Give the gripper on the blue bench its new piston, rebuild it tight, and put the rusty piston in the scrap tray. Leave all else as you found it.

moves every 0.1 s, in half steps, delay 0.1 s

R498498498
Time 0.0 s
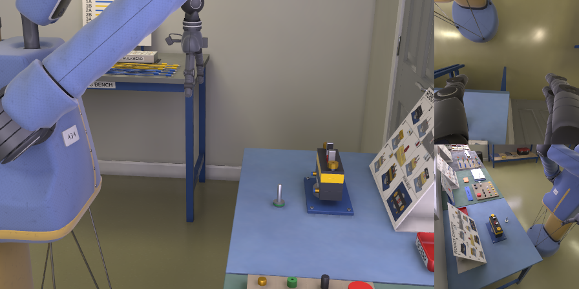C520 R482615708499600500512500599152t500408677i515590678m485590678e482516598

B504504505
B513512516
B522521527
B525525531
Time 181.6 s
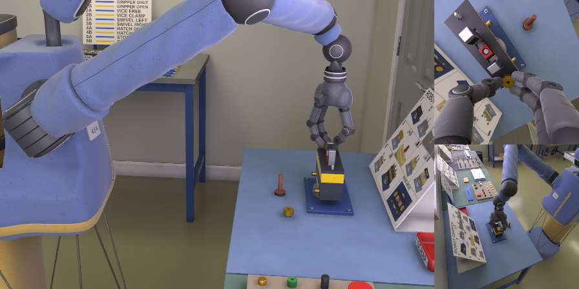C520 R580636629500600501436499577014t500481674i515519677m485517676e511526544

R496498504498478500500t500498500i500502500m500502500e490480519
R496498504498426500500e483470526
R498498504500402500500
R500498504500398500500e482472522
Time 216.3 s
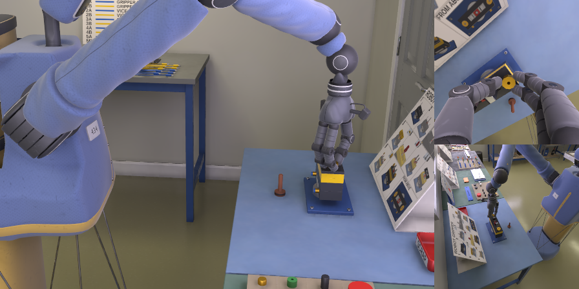C520 R576636594500600500421500438018t500481676i515521678m485520678e496517521

R500498500500598500500t500531483i500473489m500475489
R498498500500602500500t500526487i500477491m500479491
R498496500500602500500t500523489i500479492m500481493e515530486
R496496502500602500500t500522490i500481493m500482493
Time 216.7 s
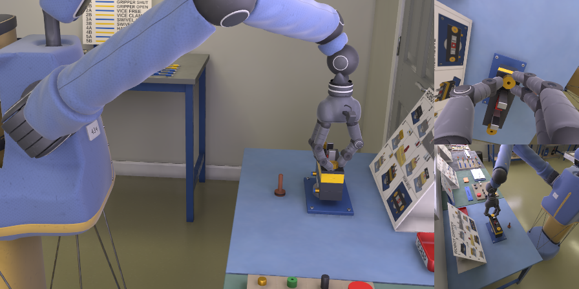C520 R576637593500600500400500498014t500482675i515519677m485518677e499523517

R496496502500590500500t500513494i500488496m500489496
R496498502500564500500t500503499i500498499m500498499
R496498504500520500500t500500499i500501500m500501500e501496506
R499498506500460500500t500499500i500502500m500503500e492474519
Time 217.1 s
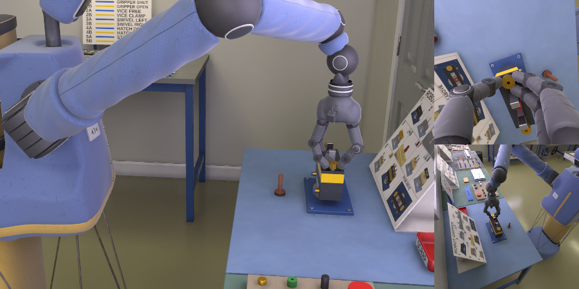C520 R576637593500600500413500550017t500480675i515520677m485519677e500527515

R499496506500416500500t500498500i500503500m500503500
R498498504500398500500m500503500e490476519
R498498502500396500500t500500499m500501500
R496496504500398500500
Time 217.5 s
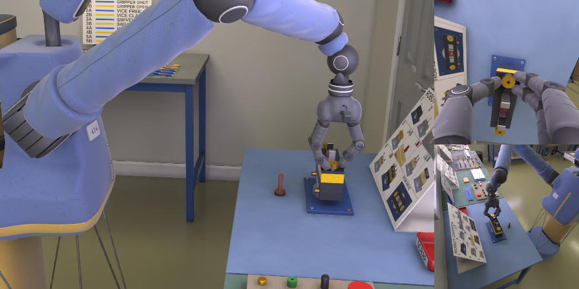C520 R576637593500600500400500494022t500478676i515524678m485522677e498522518

R496496504500398498500t500499501m500501501e488474519
R498496502500420498500t500505499i500495499m500496499e495488511
R498496502500450500500t500518493i500485495m500486495e507514493
R500498502500506500500t500524489i500480493m500481493e521542473
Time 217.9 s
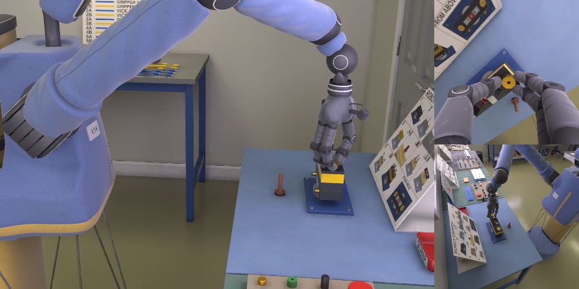C520 R576636594500600500424500435018t500480675i515522677m485521677e496517522

R500498500500562500500t500530483i500473488m500475489
R498498500500594500500t500529484i500474489
R498498500500604500500t500530484i500474489m500474489
R498496500500604500500e514530484
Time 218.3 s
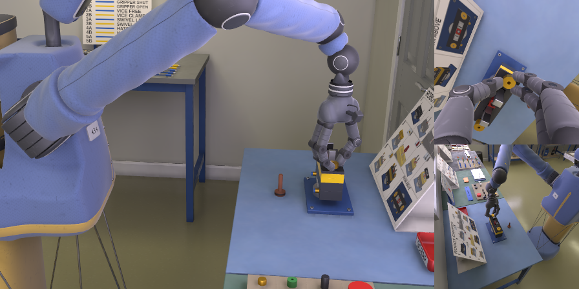C520 R576637593500600500403500475014t500483674i515520677m485518676e500524517

R496496500500602500500
R496496500500596500500t500522489i500481493m500482493e511522491
R496496502500570500500t500507497i500495498m500495498e502504500
Rt500499500i500501500m500501500e492476515
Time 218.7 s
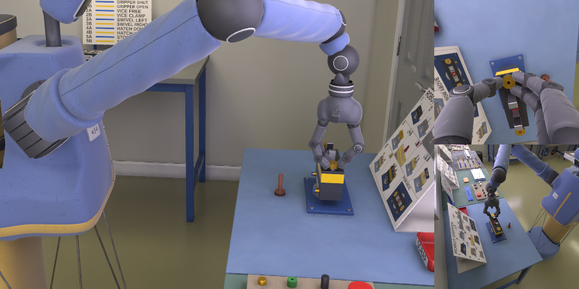C520 R576637593500600500412500548015t500482674i515520677m485518677e501529514

R497498506500472500500t500499500i500502500m500502500e487462526
R499498506500422500500t500499500i500502500m500502500
R498498504500400500500e488474521
R498496504500396498500t500502499
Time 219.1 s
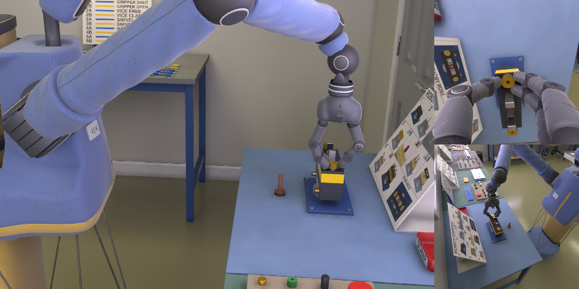C520 R576637593499600500401499516021t500478675i515523677m485520677e499523518

R496496502500398498500
R496496502500400498500e488474521
R498498504500416500500t500502500i500497500m500498500e494484515
R498496504500442500500t500515494i500487496m500488496e506506497
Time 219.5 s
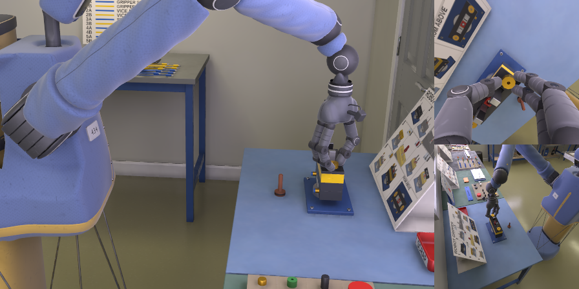C520 R576637594500600500420500440020t500480674i515523677m485521677e495516523

R498498500500492500500t500527487i500476491m500477491e521538475
R500498498500552500500t500529484i500474489m500475489
R500498498500590500500t500530484i500474489m500475489
R500496500500602500500
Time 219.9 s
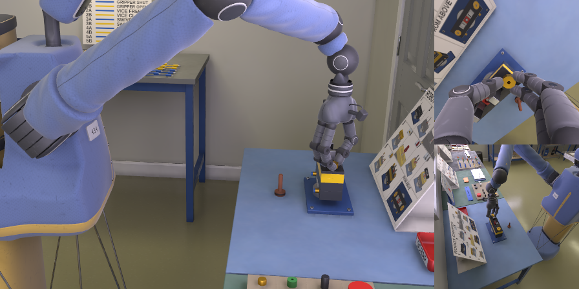C520 R576637594500600500411500454014t500483674i515520677m485518676e498521519

R498496500500602500500e516532484
R498498498500604500500i500474489m500478490
R496496500500602500500t500525488i500479492m500482493e513526488
R496496500500576500500t500510496i500492497m500493497e504506500
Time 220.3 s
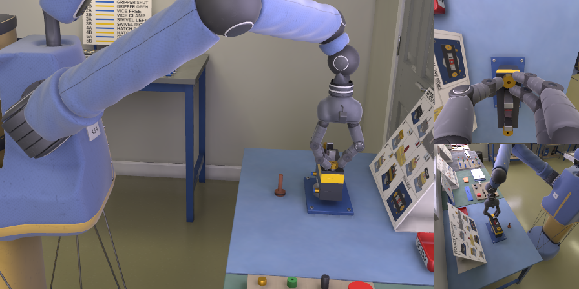C520 R576637593500600501404500527013t500483674i515520677m485516676e501527515

R496498502500542500500t500499500i500501500m500501500e497488510
R496498504500486500500t500499500i500502500m500502500
R497498506500432500500t500500499e492478517
R498498504500404500500t500501499i500501500
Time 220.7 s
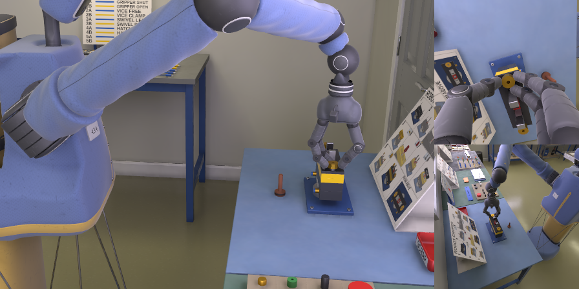C520 R576637593499600500404499529019t500479675i515523677m485519676e499524517

R498496504500398498500
R496496504500398498500e488474519
R496496502500398498500
R498496502500410500500t500505499i500494498m500496499
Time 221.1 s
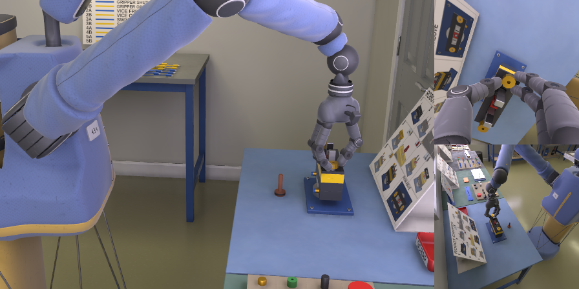C520 R576637594500600500407500464019t500480674i515524677m485519676e497520520

R498498502500438500500t500518493i500483494m500485495e504504502
R498498502500482500500t500530485i500475490m500475490e518532480
R500498500500542498500t500526487i500477491m500479491
R500498498500584500500t500523489i500479492m500481493
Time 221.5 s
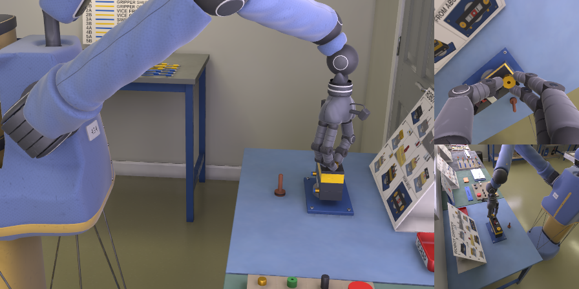C520 R576637594500600500422500437014t500482674i515521676m485517676e497519520

R500496498500600500500t500527487i500477491m500478491
R500498500500604500500t500530484i500477490m500474488
R498498502500606500500i500479491m500472487
R496498502500604500500e515528488
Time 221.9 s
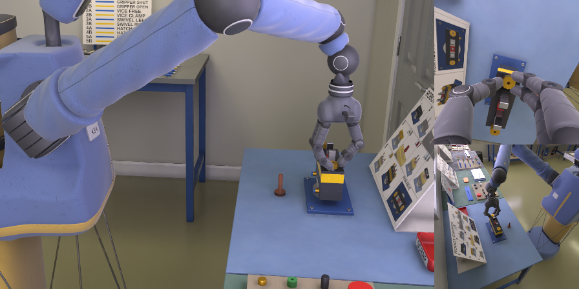C520 R576637593500600500400500503013t500482674i515518676m485518677e500527515

R497496506500584500500i500482493m500471487e506510499
R499496510500554500500t500527486i500487495m500471488e499490512
R499496512500528500500t500513495i500495498m500486496e498486514
Rt500499500i500501500m500499500
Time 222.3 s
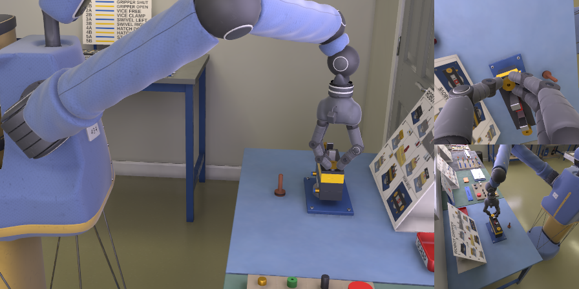C520 R575637592499600501415499552012t500482674i515512675m485521678e501528514

Rt500499500i500503500m500501500
Rt500499499i500505500m500502499
Ri500504500
R501496512
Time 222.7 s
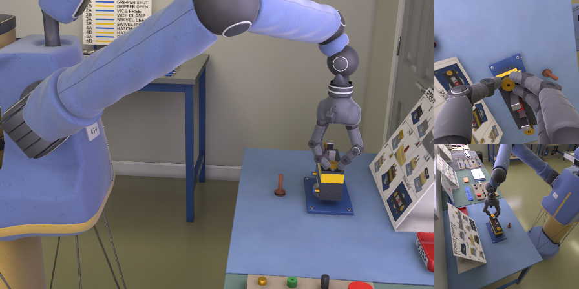C520 R576637593499600501416499554020t500478674i515518676m485523677e501527515

hold
hold
R500496504500460498500t500496502i500504502m500502501
R501496506500420498500t500505499i500497500m500494499
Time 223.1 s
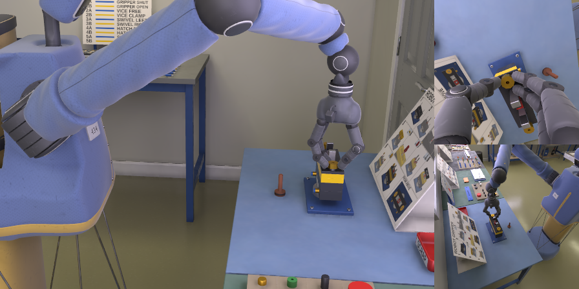C520 R576637593500600501411500545022t500477675i515521676m485524677e500526515

R498496504498430500500t500518493i500486495m500484495
R498498504498464500500t500531485i500474489m500475490e497490510
R498498504500486500500i500474489
Rt500524489i500475491m500486495
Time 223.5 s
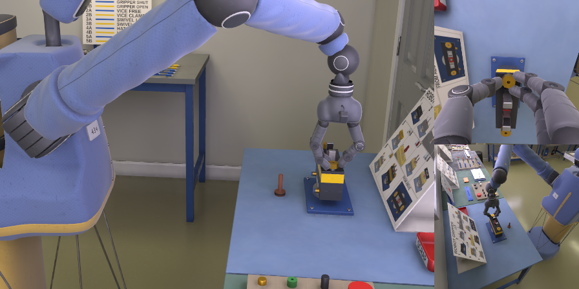C520 R576637593500600500401500513014t500482674i515521677m485515675e500524517

Rt500520491i500478492m500490496
hold
Rt500524489i500475490m500487495
R498496500500502498500t500527487i500473489m500484494
R498496500500520498500t500530484i500470487m500482492
R496498500500544500500m500481492
